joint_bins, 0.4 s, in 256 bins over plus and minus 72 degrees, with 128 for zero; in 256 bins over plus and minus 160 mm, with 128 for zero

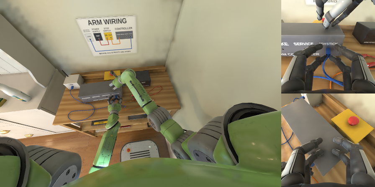R joints -26 2 56 47 42 -79 83, 607 144 126, 41 54 -73, 80 -60 0, 27, tips 18 -21 147, 18 22 146, -18 19 146, -18 -21 146. L joints -17 -37 22 103 -40 -27 146, 506 141 65, 95 1 -30, 0 -100 -1, 28, tips 18 22 147, 18 -22 147, -18 -9 147, -18 10 147. Torso joints 707. Base. Camera 97 -11 740, 53 -7 -84, -14 -99 0

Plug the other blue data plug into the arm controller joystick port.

128 128 128 128 128 128 128 55 128 128 128 128 128 128 128 131 129 128 128 128 128 128 128 128 128 128 128 58 128 128 128 128 128 128 128 128 128 128 128 128 128 128 128 128
